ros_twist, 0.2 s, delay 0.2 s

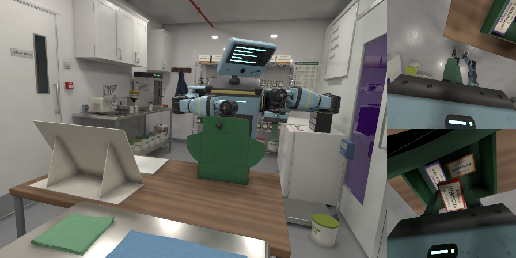R 513 10 991, 0 0 -100, -18 -98 0, 49. L 365 238 1058, -1 1 -100, 0 -100 -1, 0. Base. Camera 1628 86 1280, -96 -21 -17, -22 97 4

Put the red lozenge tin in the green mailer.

right_twist: {linear: {x: 0.002, y: 0.022, z: 0.000}, angular: {x: 0.00, y: 0.00, z: 0.06}}
right_gripper: {position: 0.043}
left_twist: {linear: {x: 0.000, y: 0.000, z: 0.000}, angular: {x: 0.00, y: 0.00, z: 0.00}}
left_gripper: {position: 0.000}
cmd_vel: {linear: {x: 0.000, y: 0.000}, angular: {z: 0.00}}
